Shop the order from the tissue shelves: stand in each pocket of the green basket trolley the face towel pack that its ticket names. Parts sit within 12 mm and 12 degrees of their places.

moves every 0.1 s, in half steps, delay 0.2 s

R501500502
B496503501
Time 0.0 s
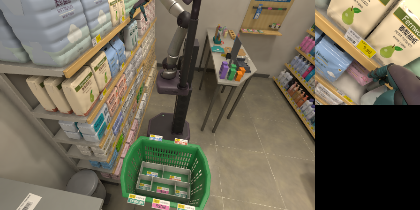C543 R465580579500600500400500506096t515488623i521606624m504606625r487607622l472604602e546566521

B487509505
B475518509
B464526513
B456532516
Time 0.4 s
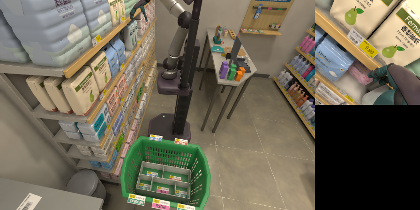C543 R467581576500600500400500505096t515488623i521606624m504606625r487607622l472604602e548566520

B452533518
B454532517
B460529515
B468523512
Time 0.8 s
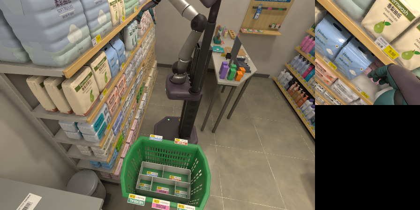C543 R488580555500600500400500499096t515488623i521606624m504606625r487607622l472604602e571566503

B479514508
B492505503
hold
hold
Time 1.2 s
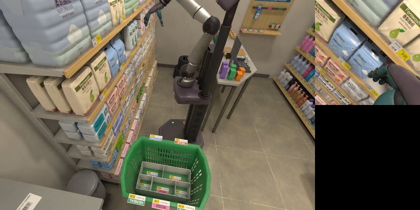C543 R497580545500600500400500497096t515488623i521606624m504606625r487607622l472604602e581566496

hold
hold
hold
hold
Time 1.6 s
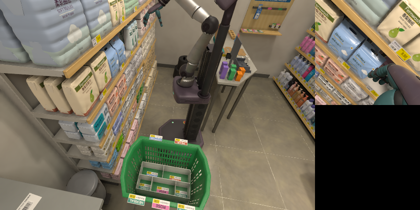C543 R495580547500600500400500497096t515488623i521606624m504606625r487607622l472604602e581566496

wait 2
Rt500497499i500504498m500502499
Rt499489495i500513494m500508496r500505498l500502499
Rt499482489i500519488m500515490r500509495l499507495
Rt501481486i500519486m500515489r500518488l498515488
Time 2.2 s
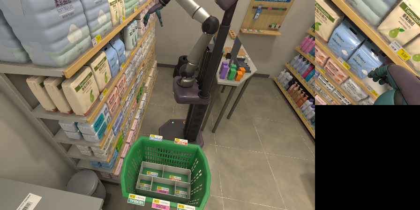C543 R496580546500600500400500497096t515487623i521606624m504607625r487607622l472604602e581566496

Rt502487488i500513488m500515488r500518486l498516485
Rt500493493m500510492l499511489
Rr500507494
Rl499504496
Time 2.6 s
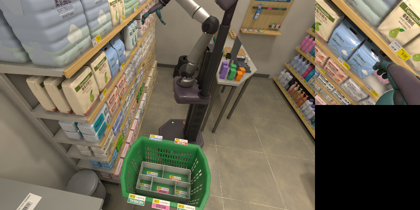C543 R496580546500600500400500497096t516466609i521627610m504624613r487624610l470618592e581566496

R501500504
R495506522499502503500l499504495
R490512547501504504500l499503496
R481522577500504507500
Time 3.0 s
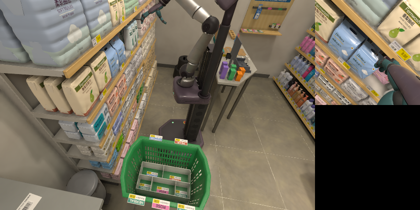C543 R496580546500600500400500497096t515464606i521630607m504630608r487631605l470622587e581566496

R476528602500506512500
R472534618499508513500
R470536630500508514500
R472540633501508516500
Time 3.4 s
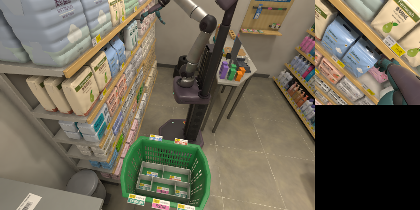C543 R493583556497600500400497499096t515463606i521630607m504630608r487631605l470623586e577564499

R473544635502508518500
R477548632503510522500
R479550633502510525500
R483556631501508528500
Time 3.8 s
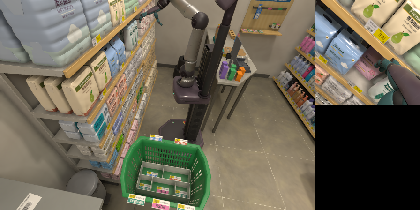C543 R488589576488599500401488503096t515463606i521630607m504630608r487631605l470623586e565563506

R487560630503508529500
R491564628505508533500
R494568626504508536500
R499574623505508540500
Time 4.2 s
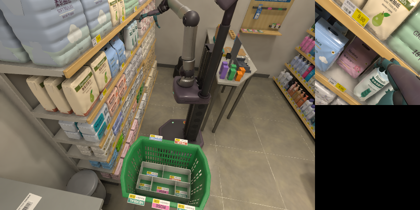C543 R484597597475597501404475507096t515463606i521630607m504630608r487631604l470623586e554563516

R501578621506508542500
R498580618507508543500
R489576615507506543500
R466560598506506539500
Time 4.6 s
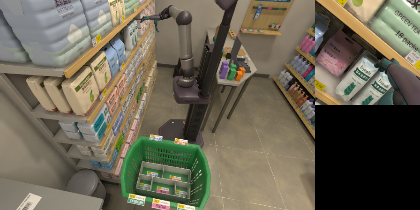C543 R482608617456590504411456510096t515463606i521630607m504630608r487631604l470623586e545566529

R444540579505504533500
R434520553
R439506531503502512500
R456498512502502506500
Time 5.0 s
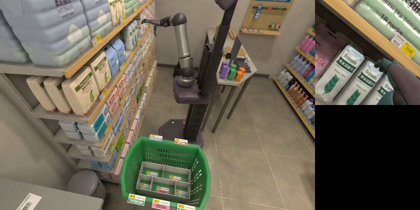C543 R477618633438578508423437511096t515463606i521630607m504630608r487631604l470623586e540573545

hold
hold
hold
hold
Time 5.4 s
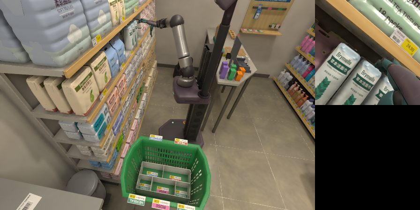C543 R469619638434575509426433511096t515463606i521630607m504630608r487631604l470623586e537576549

hold
hold
R502498496
R504496495
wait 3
R480500506502500506500
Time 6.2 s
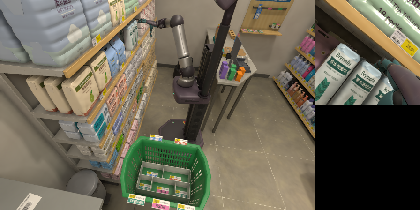C543 R469619637434574510426433511096t515463606i521630607m504630608r487631604l470623586e537576549

R454500513502500511500
R427502519502500513500
R411502520502500513500
R404500517
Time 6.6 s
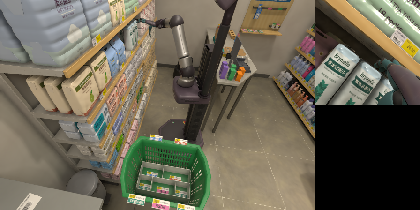C543 R465619639432572510428431511096t515463606i521630607m504630608r487631604l470623586e536577550

R406500514502500506500
R421498511
R438498507
R461498502
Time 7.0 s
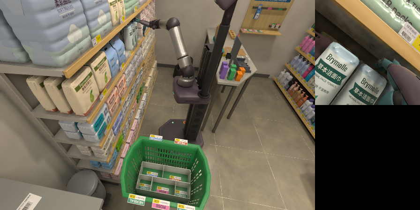C543 R450619642428569510432428510096t515463606i521630607m504630608r487631604l470623586e531582555

hold
hold
hold
hold
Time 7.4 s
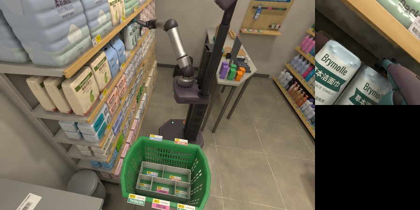C543 R443619643428569510432427510096t515463606i521630607m504630608r487631604l470623586e528585557

R487496499t500502502i500499501r500497503l501500500
R474494500501500497500t500503503i500497502m500499501r500493506l501497503
R469492501499500496500t500503503i500495504m500495504r500495504l501497503
R474494500498500494500t500508507i500495505m500489509r500494504l501495505
R481496500t500504503i500496504m500495504r500495504
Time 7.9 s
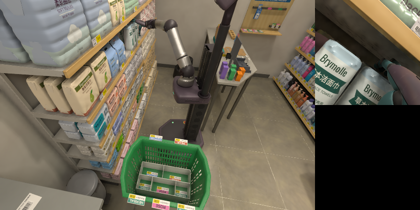C543 R440619643429569511432428510096t515466608i521628609m504629609r487626609l471620589e527586557

R487500499t501507505i500493505m500495504r500495504l500496504
R493500500t500508505i500493505m500495504r500495504
R499500498t500509505i500489507m500490507r500495504l500495504
R505500497502500499500t500507504i500495503m500495503r500495503
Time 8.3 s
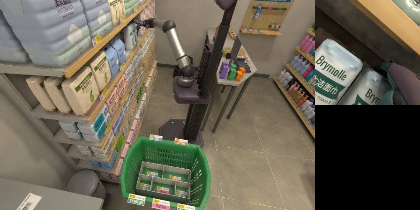C543 R437619643430571510430430511096t515473614i521621615m504621616r487620613l472613596e525588558

R514498496501500497500t500506503i500494503m500495503r500494503l500496503
R523496495499500496500t500506504i500495503m500495503r500494503l500495503
R533492493498500494500t500507504i500491506m500490505r500490504l500493504
R541492493499500491500t500505503i500491505m500495503r500496502l500495503
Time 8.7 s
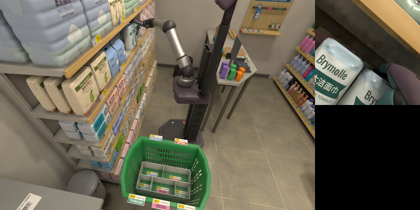C543 R438619643431572510429430511096t515483621i521612620m504612622r488612618l472608600e525587558

R542492491500500488500t500506502i500491503m500495501r500492502l500495503
R544494490498500487500t500505502i500495502m500495500r500493501
R545498492496500483500t500505501i500491501m500490500r500493501l500496502
R545498492497500481500t500506501m500494500r500494500l500496502
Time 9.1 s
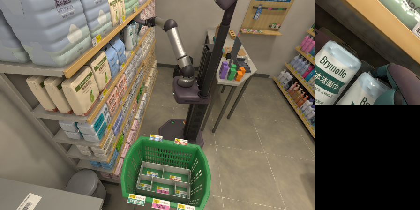C543 R443618642434575510426434511096t515490624i521604624m504605625r488604621l472602604e527585556

R543498493497500478500t500511500m500495500r500494500l500506497
R538500492497500478500i500494500m500495500r500495500
R533500493497500478500i500488500m500489500r500489500
R529498493497500481500t500507499i500487500m500488500r500487500
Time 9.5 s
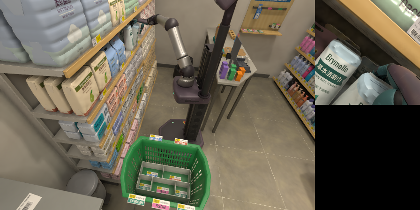C543 R450618641442581509420442512082t515500626i521597625m504596625r488596621l472603603e528583554

R526494495497500481500t500502500i500498500m500499500r500494500l500499500
R518494495t500511500i500496500m500499500r500496500l500499501
Rt501519499i500492500m500496500r500497500
R507496496t501524498i500487500m500493500l500501499
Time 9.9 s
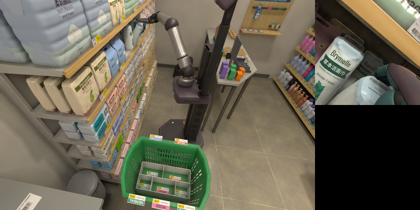C543 R455618641452588507413452513067t515506625i521587625m504589625r488585621l472605602e528582553

Rt501521497i500488499m500492499r500495500l500501500
Rt501517497i500488499m500491499r500493500
Rt500510498i500491499r500492500l500501499
Rt500505499i500493500m500494500r500493500
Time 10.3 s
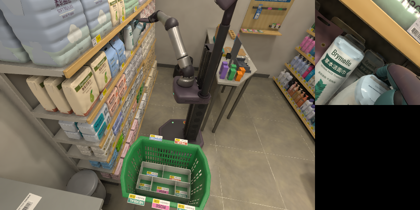C543 R456618641453588507413453513045t516521624i521579625m504583625r488581621l472605601e528582552

Rt499503500i500495500r500494500l500501499
Rt499502500i500497500
Rt499502500r500496500l500501500
Rt500502500i500498500m500498500
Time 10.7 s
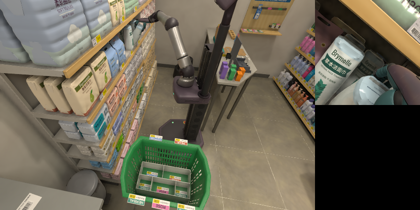C543 R456618641453588507413453513044t516519624i521576625m504578625r488575622l472606600e528582552

hold
R505494497t500503500m500499500l500498501
R517478496i500498500
R530458495
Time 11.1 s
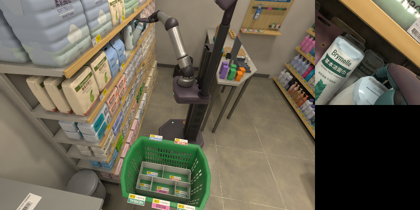C543 R456618641453588507413453513047t516515625i521577626m504578625r487573622l472606601e528582552

R545436492t499503499l500502499
R557422489e521482484
R572420486499500496500i500499500
R584428483499500491500l500498501
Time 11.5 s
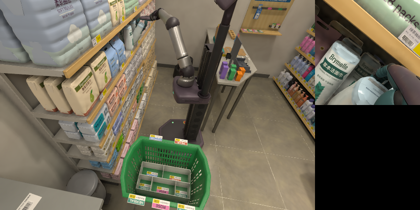C543 R460612640453588507413453513049t515513625i521577626m504578625r487573622l472607600e530581552

R600450478497498485500
R608474465497496481500
R590500434497488481500l500501499
R565522398498480482500l500502499
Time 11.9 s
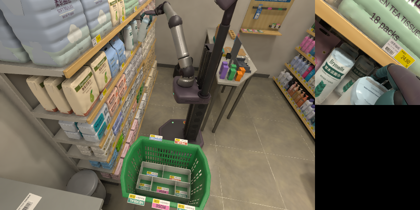C543 R473602638458590506411457513050t515513624i521577626m504578625r487573622l472605601e534577549

R533536368498472487500
R513544353501468490500
R505548346500464493500l500498501
R501550344500464493500
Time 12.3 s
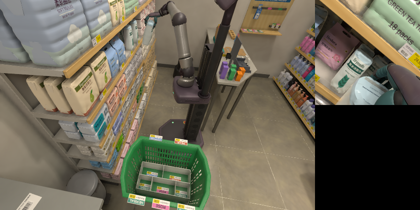C543 R483606622466594501406466504050t515513624i521577626m504578625r487573622l471608600e540571539

R498548344500464493500
R496548345501466494500l500502499
R494546344499468496500
R492546345499468496500
